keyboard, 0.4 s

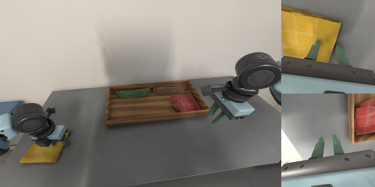R 280 351 225, -1 100 0, -12 -1 99, 24. L -366 497 185, -8 100 0, 100 8 2, 44. Base. Head -7 45. Camera 512, 0 70 71, 100 0 0

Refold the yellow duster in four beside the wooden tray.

L> a2 x4
